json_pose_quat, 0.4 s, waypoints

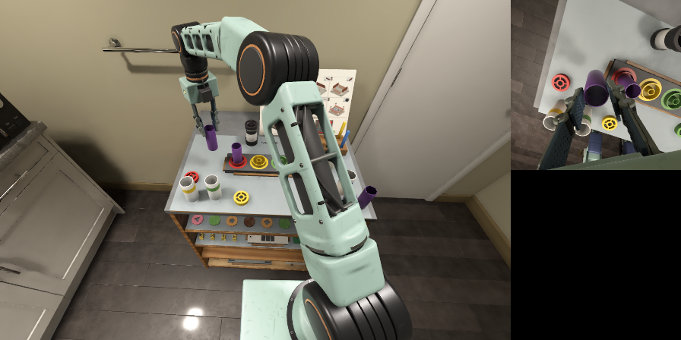R 580 313 215, 0 0 -100, 58 -82 0, 38. Base. Camera -4 136 686, 64 1 -77, 2 -100 0
{"arm": {"position": [0.580, 0.313, 0.215], "rotation": [0.000, 0.953, 0.303, 0.000], "gripper": 0.038}, "base": [0.000, 0.000, 0.000]}

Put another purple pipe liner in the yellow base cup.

{"arm": {"position": [0.579, 0.225, 0.246], "rotation": [0.000, 0.955, 0.295, -0.003], "gripper": 0.037}}
